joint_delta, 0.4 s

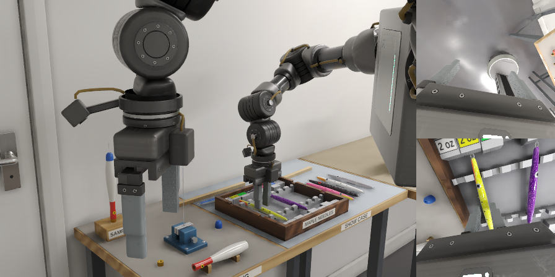R joints 75 55 -108 116 -66 -20 4, 387 -359 49, -1 0 -100, -59 -81 0, 23. L joints -31 136 22 120 -54 24 149, 436 410 337, 0 0 -100, 0 -100 0, 110. Torso joints 798. Camera 266 880 571, 21 -94 -26, -98 -22 0

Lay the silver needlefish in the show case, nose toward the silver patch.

R552616491583472521468499 L501501501502500499502500
